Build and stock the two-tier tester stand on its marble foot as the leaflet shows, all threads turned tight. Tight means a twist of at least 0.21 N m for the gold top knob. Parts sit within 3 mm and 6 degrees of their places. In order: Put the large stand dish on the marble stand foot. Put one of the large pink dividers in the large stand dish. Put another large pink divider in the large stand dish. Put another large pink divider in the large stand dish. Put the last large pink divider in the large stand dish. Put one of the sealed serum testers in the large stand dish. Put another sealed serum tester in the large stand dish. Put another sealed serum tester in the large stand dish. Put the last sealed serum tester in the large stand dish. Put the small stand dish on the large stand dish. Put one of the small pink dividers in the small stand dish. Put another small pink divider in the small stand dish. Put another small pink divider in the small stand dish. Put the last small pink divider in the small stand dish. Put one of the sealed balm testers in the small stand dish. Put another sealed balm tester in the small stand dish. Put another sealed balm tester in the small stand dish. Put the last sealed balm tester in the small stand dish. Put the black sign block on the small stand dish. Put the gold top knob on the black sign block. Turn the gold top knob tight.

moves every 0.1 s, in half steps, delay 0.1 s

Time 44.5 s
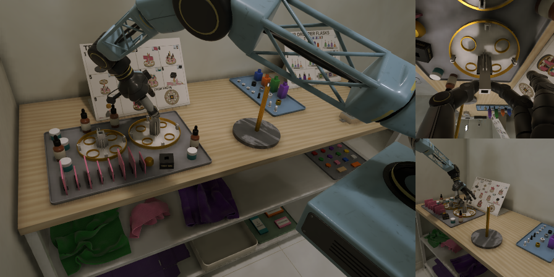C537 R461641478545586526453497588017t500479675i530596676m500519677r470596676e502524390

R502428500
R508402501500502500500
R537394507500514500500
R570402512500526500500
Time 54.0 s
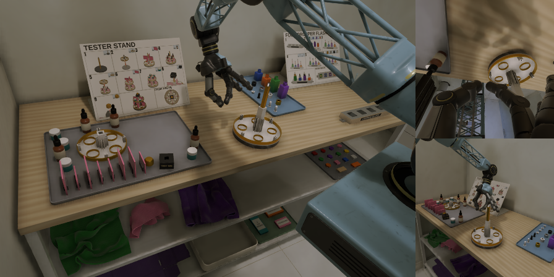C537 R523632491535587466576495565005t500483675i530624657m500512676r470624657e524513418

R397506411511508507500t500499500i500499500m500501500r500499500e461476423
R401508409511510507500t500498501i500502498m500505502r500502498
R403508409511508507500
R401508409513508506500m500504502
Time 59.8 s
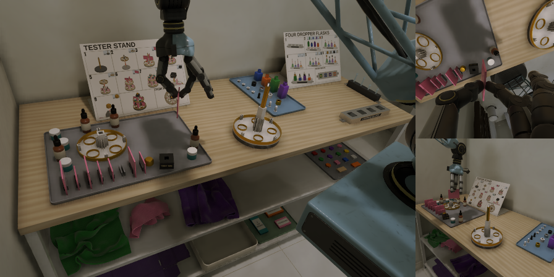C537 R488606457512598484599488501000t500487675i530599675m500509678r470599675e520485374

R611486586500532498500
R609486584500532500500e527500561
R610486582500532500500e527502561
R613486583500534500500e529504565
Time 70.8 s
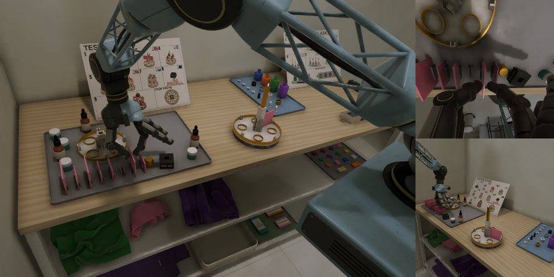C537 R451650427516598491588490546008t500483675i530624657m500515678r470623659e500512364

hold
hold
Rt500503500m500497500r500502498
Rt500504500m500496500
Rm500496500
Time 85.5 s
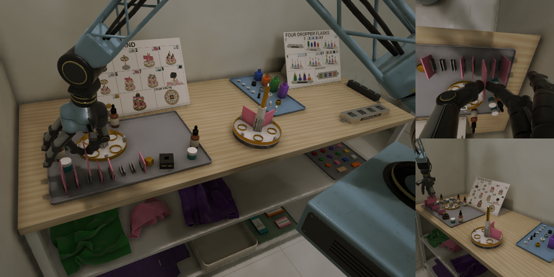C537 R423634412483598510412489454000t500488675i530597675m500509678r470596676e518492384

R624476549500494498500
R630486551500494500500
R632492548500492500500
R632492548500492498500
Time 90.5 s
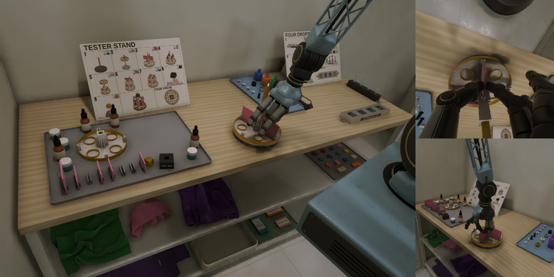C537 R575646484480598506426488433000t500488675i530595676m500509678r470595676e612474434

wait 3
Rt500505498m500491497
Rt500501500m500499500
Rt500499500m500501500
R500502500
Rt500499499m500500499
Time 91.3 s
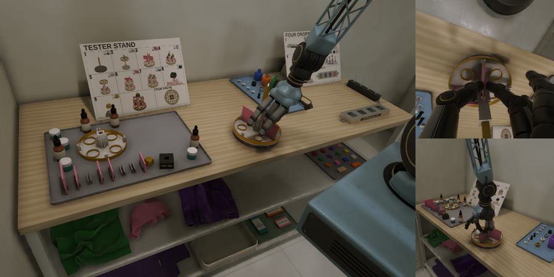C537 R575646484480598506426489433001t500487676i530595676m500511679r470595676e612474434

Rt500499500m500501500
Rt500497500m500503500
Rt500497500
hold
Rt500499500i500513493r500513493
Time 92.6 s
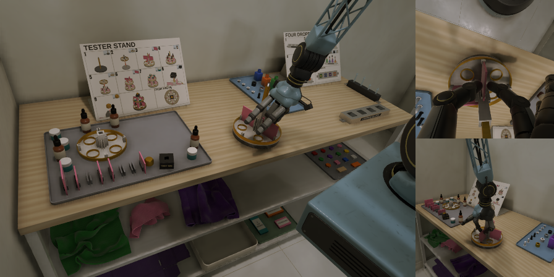C537 R575645484480598506426489433008t500483675i530624658m500515678r470623658e612474434

R456448444
R432446419
R419448410e439448424
R412458415498502500500e434460432
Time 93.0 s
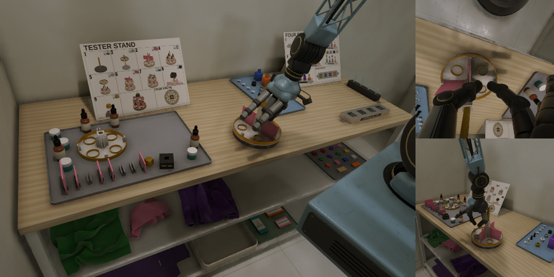C537 R566635474480598506426489433008t500483675i530624657m500515678r470624657e607465423

R401472425498504500500e443476451
R392488436498504500500e450492475
R383500443498504500500e446504489
R376506449498504500500e439512496
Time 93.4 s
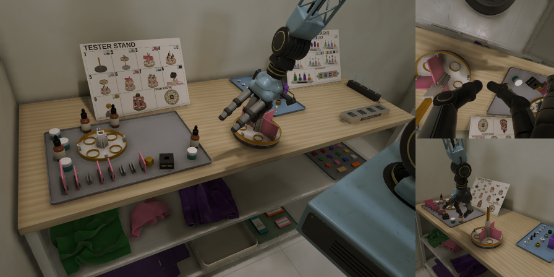C537 R546629458480598506425489435008t500483675i530625657m500515678r470624657e594459412

R374508451498506500500e433516497
R376508451500506500500e431518497
R376508449500506502500e433520497
R378508448498506502500e435522497
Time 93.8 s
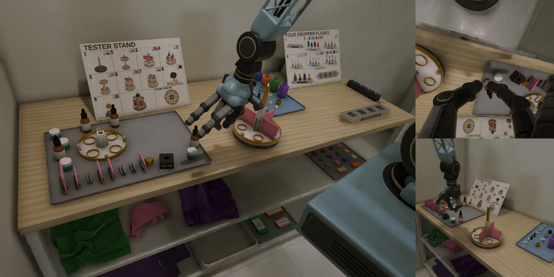C537 R520630448481598506422489438009t500483675i530625657m500515678r470624657e580462411

R382508452498506502500e432524491
R385508453500506502500e425524482
R382508452500506502500e417524471
R378508450e414526465
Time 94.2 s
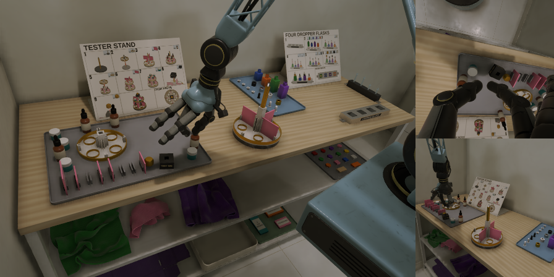C537 R495632438480598507420488442009t500483675i530625657m500515678r470624657e565467409

R376508451500506500500
R376508451500506500500
R376510449500506502500
R378508450500506502500
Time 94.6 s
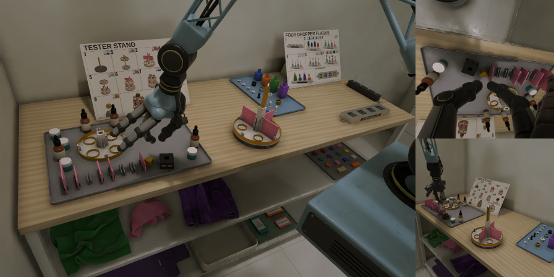C537 R469634428481598507417488445009t500483675i530625657m500515678r470624657e547473401

R376508451500506502500
R376508451500506502500
R376510451500506502500
R378508450500504502500
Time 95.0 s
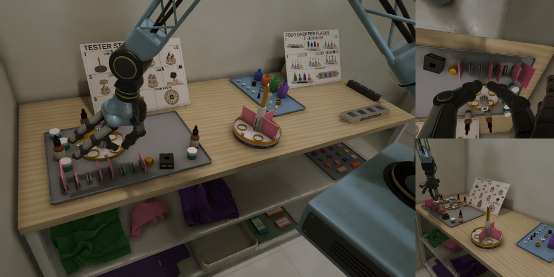C537 R442636418481598507415487449009t500483675i530625657m500515678r470624657e531482394

R378508450500504502500
R385510453500506502500
R399514459
R425518470501504504500
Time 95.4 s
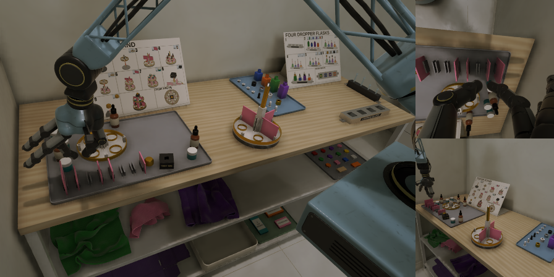C537 R417638408481598508413487453009t500483675i530625657m500515678r470624657e516495386

R460524485
R485524496
hold
hold
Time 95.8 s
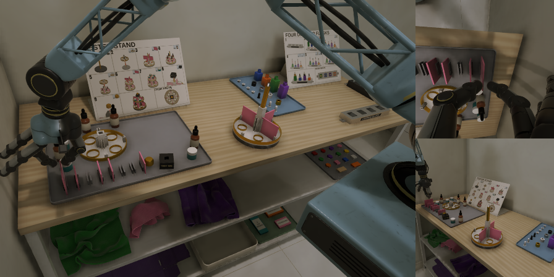C537 R406643404481598508412486455009t500483675i530625657m500515678r470624657e510504383

hold
R502500500
hold
hold
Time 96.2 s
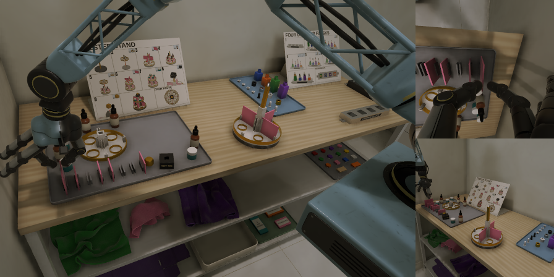C537 R406643403480598508412486454009t500483675i530625657m500515678r470624657e510504383

hold
hold
R500510502
R500520502
R500528502498500498500
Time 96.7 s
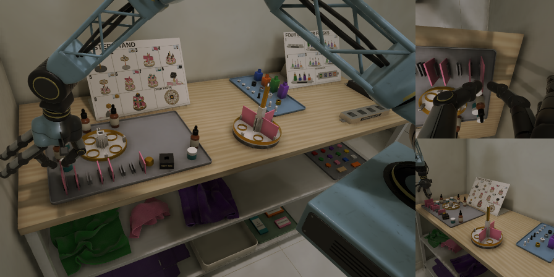C537 R406644404480598508412486454009t500483675i530625657m500515678r470624657e509504383

R502530502
R505524503500500500500
R504516501
hold
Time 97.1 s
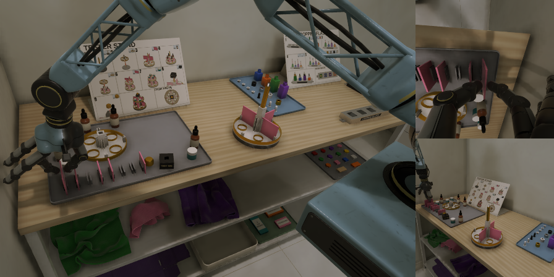C537 R407650404481598508412486454009t500483675i530625657m500515678r470624657e508508385

hold
R500500502
hold
Rt500501501m500498500
Rt500504501m500494500
Rt500504500
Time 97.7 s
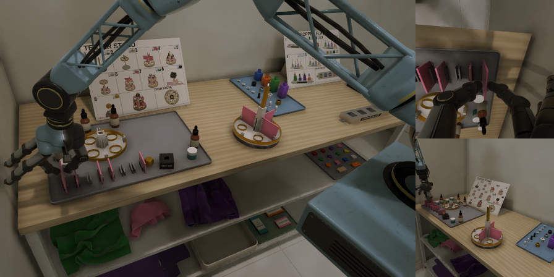C537 R407650404480598508412486454008t500483676i530625657m500515678r470624657e508508384

Rt500506500m500494500
Rt500501499m500498499
Rt500505498i500498502m500492496r500498502
Rt500509496i500493506m500485493r500493506
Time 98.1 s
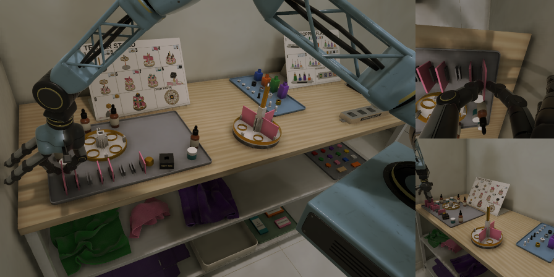C537 R407650404480598508412486454001t500486676i530625657m500511679r470624657e508508384

Rt500512495i500493506m500482492r500493506
Ri500492506m500483492r500492506
R502496500i500492506m500483492r500492506
R502482500i500492506r500492506
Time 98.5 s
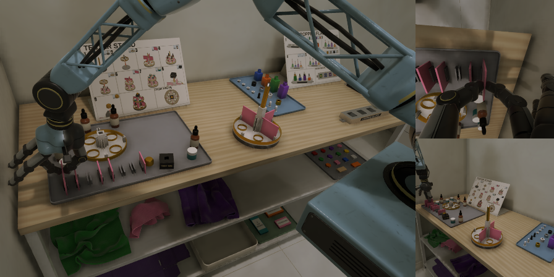C537 R407650404480598508412486454000t500487676i530616664m500509678r470616664e508508384

R502460500i500492505r500492505
R502424502i500492505r500492505
R511400507500504500500i500492505r500492505
R548412526500514500500i500492505r500492505
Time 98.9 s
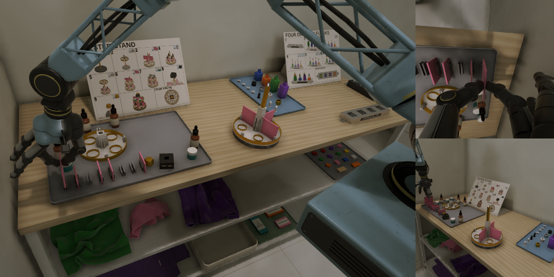C537 R407640404480598508412486455000t500487676i530606670m500509678r470606670e510503384

R589442544500526498500i500492504r500493504
R615468559500534498500
R621480560500538498500
R623486560500538498500i500496501r500498501
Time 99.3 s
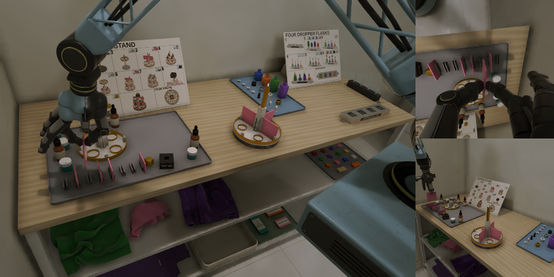C537 R426628413482598512405486472000t500487676i530598675m500509678r470599675e522487383

R624486562499538496500
R624484564501538496500
R624484564501536496500
R624484562499536496500
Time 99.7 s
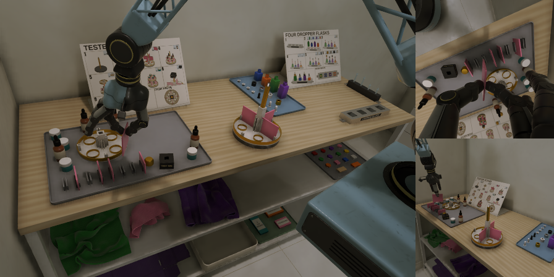C537 R452625426486598516401486499000t500487676i530594676m500509678r470598676e533475382

R622486562500538498500
R622486562500538498500
R621486560499536496500
R622484564499536496500
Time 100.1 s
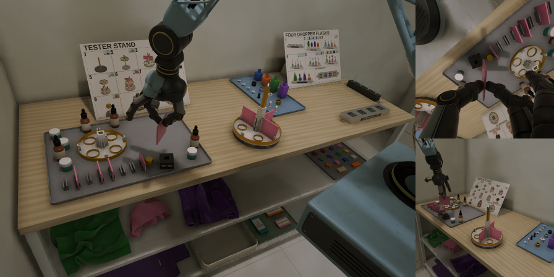C537 R478622439492598519404487526000t500487676i530594676m500509678r470598676e543467383

R622486564499538496500
R622484562502538498500
R622486562502536498500
R620486562500536498500
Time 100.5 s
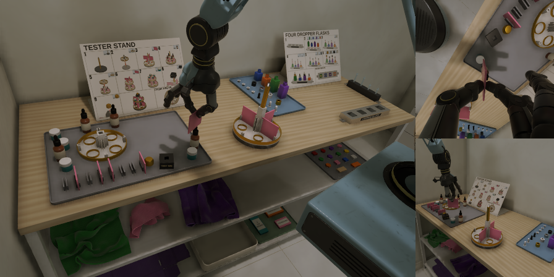C537 R504619451498598520414488550000t500487676i530594676m500509678r470598676e553461385

R616490563499534496500
R607496560499528496500
R599506557500522498500
R587512557500516498500e515506532
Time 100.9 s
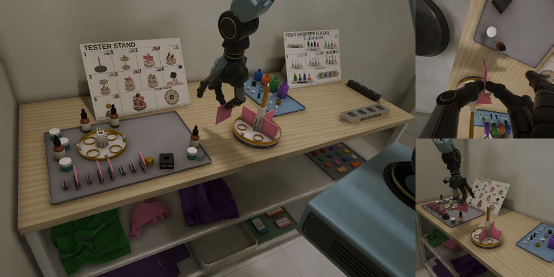C537 R527618464504598520428489568000t500487676i530594676m500509678r470598676e561458389

R576518556500512498500e511512537
R566520553e512514541
R561524550502504500500
R557524547
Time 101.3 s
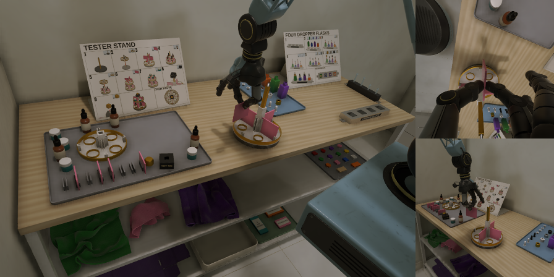C537 R543621475505598519433490573000t500487676i530594676m500509678r470598676e565460397

R550524542
R539520533
R527514522
R514506510
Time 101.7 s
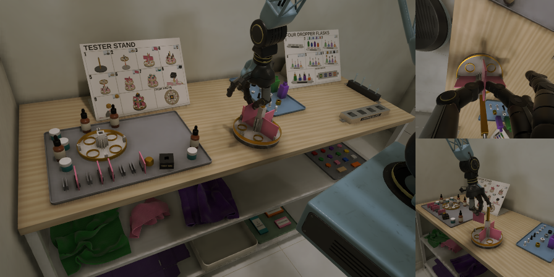C537 R553626483506598519433489574000t500487676i530594676m500509678r470598676e568463405

hold
hold
hold
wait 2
R500500500
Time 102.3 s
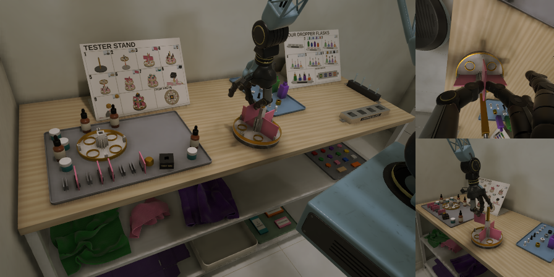C537 R554627484506598520433489574000t500487676i530594676m500509678r470598676e568464407

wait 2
R503508506498500500500
R507516509496502501500
R507520509
R505520503500500498500
R502528498
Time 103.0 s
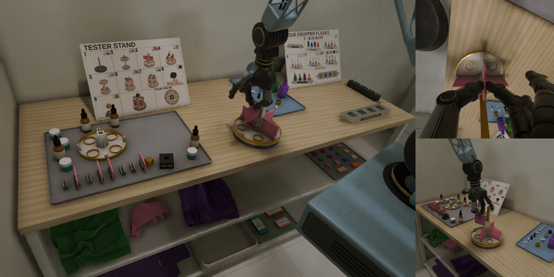C537 R555629485506598518434490575000t500487676i530594676m500509678r470598676e569466410

R500536498
R500538500
R500534500502500498500
R500528500
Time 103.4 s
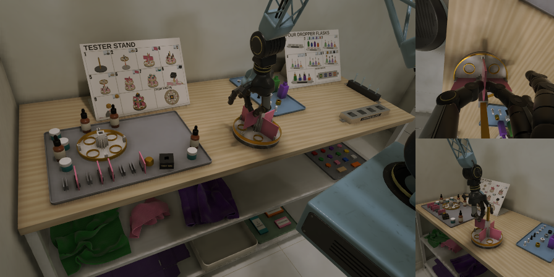C537 R555636485507598518434491574000t500487676i530594676m500509678r470598676e565470414

R500524500
R502524502
R502526500500500502500
R500524500498500502500
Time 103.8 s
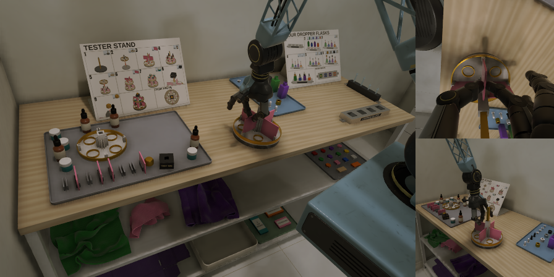C537 R555642485508598519433491574000t500487676i530594676m500509678r470598676e562474416

R500518500498500502500
R500508500
hold
hold
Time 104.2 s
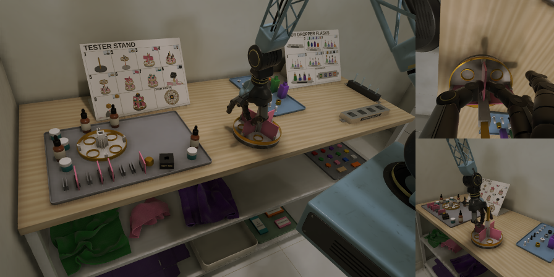C537 R555646485506598518434491574000t500488676i530594676m500509678r470598676e562476419

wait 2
Rt500506498m500491497
Rt500499500m500499500
Rm500501500
Rt500499500
Rt500499500m500501500
Ri500502499m500501500r500502499
Rt500496499i500504498m500504499r500503498
hold
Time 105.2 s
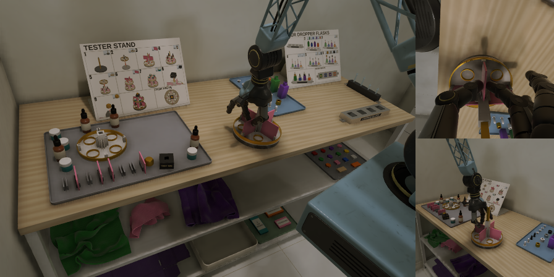C537 R555646485506598518434491574003t500485676i530594676m500512678r470598676e562476419

Rt500498500i500506498r500505497
Ri500516492r500514491
Ri500519489m500500501r500518489
Ri500517488r500517488
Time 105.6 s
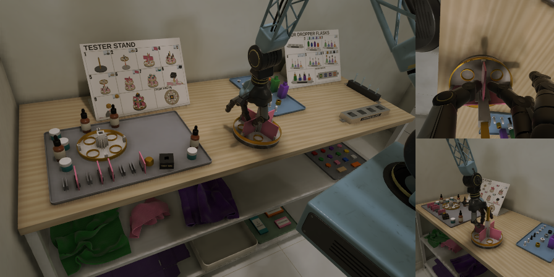C537 R555646485506598518434491574009t500482676i530603672m500515677r470604671e562476419

Ri500512490r500511491
Ri500508493
Ri500505496r500505496
R500492498t500497500i500503498m500503500
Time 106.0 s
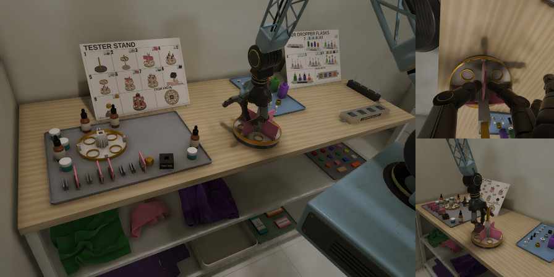C537 R555646485506598518434491574009t500483676i530621659m500515678r470618663e562476419

R497476496t500494500m500507500
R479464481t500490500m500510500r500504496
R447464455m500509500
R418472435
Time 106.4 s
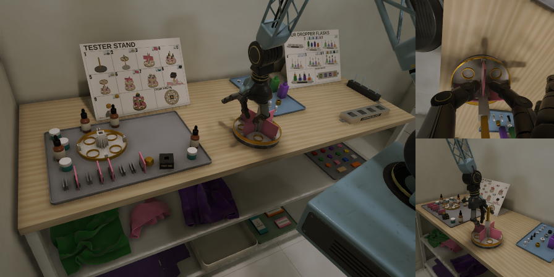C537 R554642484506598518434491574020t500478676i530624657m500521678r470622659e563473416

R401474429t500497500r500505496
R394476436500500498500r500505496
R388478449497500496500
R380482462497500496500r500500499
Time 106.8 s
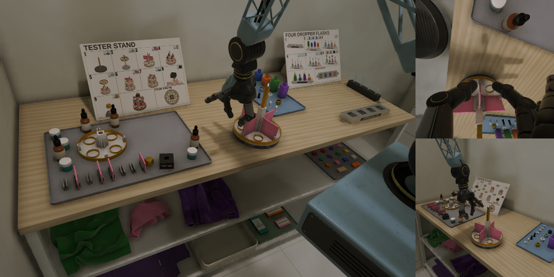C537 R534636470506598518434491574031t500472676i530624657m500526678r470624657e552469402

R377486473497500494500
R388494479497498494500r500502498
R405502485r500503497
R436512491500500498500r500503497
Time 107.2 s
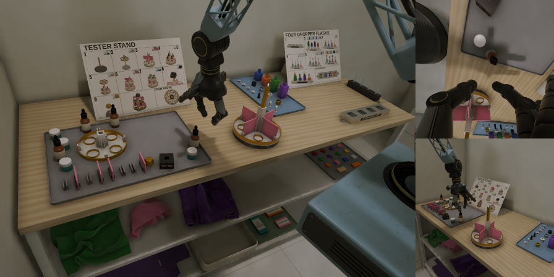C537 R510633464510598516433495574031t500472676i530624657m500526678r470620661e540473393

R469518496r500503497
R492520499r500503497
Rr500503497
hold
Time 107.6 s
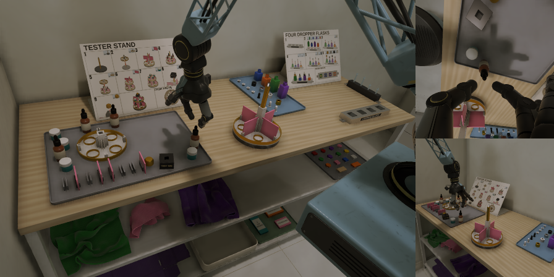C537 R501636463512598516433496574031t500472676i530624657m500526678r470619662e534478392

Rr500503497
Rr500503497
Rr500503497
hold
Rr500505496
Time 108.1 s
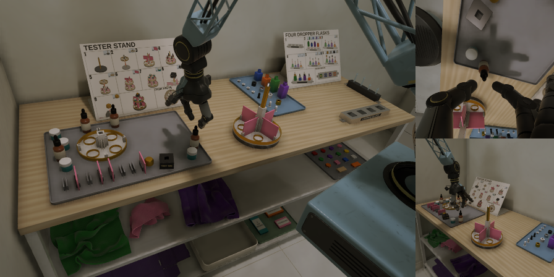C537 R501636463511598516433495574031t500472676i530624657m500526678r470616665e534478392

Rr500506495
Rr500505496
Rr500505496
R500508500r500505496
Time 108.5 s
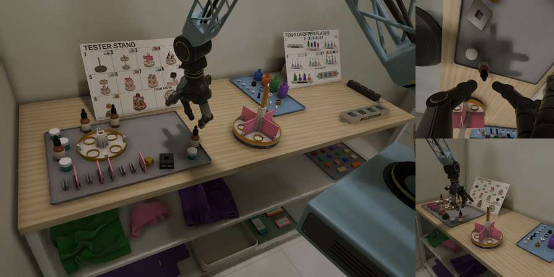C537 R501636463511598516433495574031t500472676i530624657m500526678r470619662e534478392

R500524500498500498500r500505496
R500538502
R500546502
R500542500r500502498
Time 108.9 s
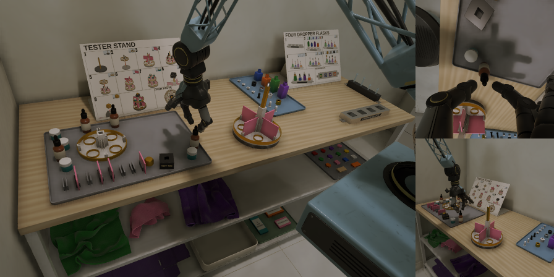C537 R501642463512598515433497574031t500472676i530624657m500526678r470623658e532481394

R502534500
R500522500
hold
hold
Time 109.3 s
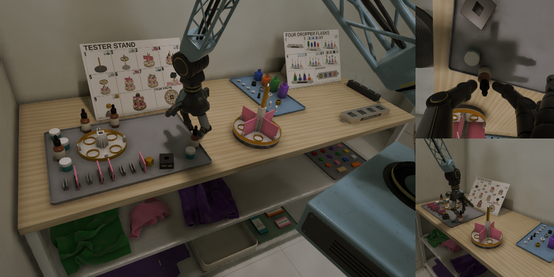C537 R501648463512598515433497574031t500472676i530624657m500526678r470623659e529486396

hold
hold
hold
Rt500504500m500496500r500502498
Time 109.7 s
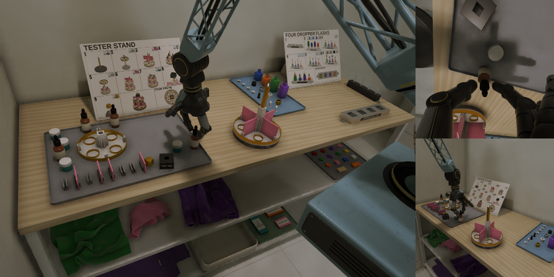C537 R501648463512598515433497574031t500472676i530624657m500526678r470623659e529486396

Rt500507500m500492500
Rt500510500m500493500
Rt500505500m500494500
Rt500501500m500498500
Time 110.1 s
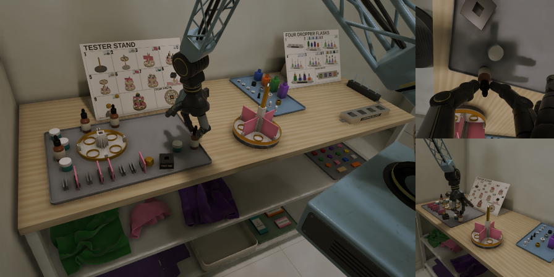C537 R501648463512598515433497574019t500478676i530624657m500520679r470622659e529486396

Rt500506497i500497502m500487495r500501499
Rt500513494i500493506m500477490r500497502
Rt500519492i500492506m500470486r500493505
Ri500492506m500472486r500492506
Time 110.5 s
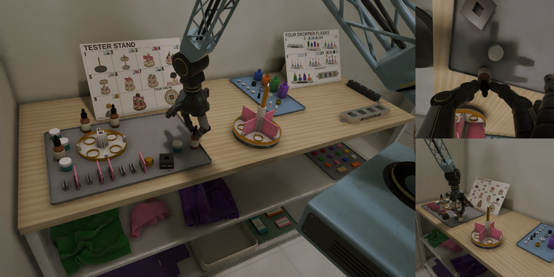C537 R501648463512598515433497574016t500479675i530620661m500518678r470618663e529486396

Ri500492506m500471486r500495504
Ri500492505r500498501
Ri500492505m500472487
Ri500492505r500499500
